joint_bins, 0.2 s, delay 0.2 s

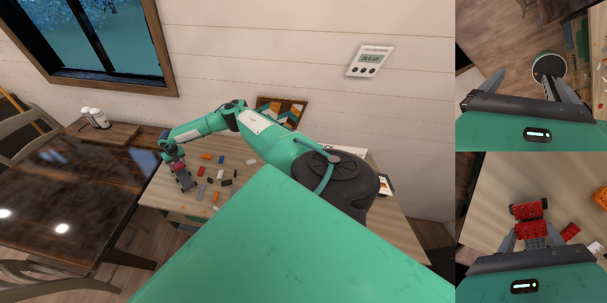R joints 73 29 -105 65 -94 63 51, 680 -230 78, -1 0 -100, -20 -98 0, 63. L joints 143 78 -122 129 110 -100 50, 391 374 500, 0 0 -100, 0 -100 0, 110. Torso joints 772. Base. Head -46 49. Camera 110 -55 798, 46 -48 -75, -72 -70 0

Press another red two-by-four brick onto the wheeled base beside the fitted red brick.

125 126 128 123 128 126 125 115 128 128 128 128 128 128 128 255 128 128 128 128 128 128
